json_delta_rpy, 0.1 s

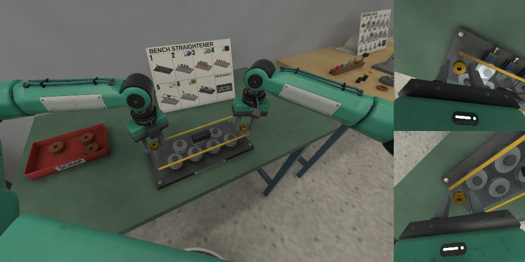R 590 -76 98, 0 0 -100, -20 98 0, 43. L 442 225 98, -1 0 -100, 77 -64 -1, 42. Camera 134 16 526, 68 13 -72, 19 -98 0

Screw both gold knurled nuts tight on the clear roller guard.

{"right": {"rotation": {"roll": 0.0, "pitch": -0.2, "yaw": 0.1}}, "left": {"position": {"x": -0.2, "y": -0.3, "z": 0.1}}}
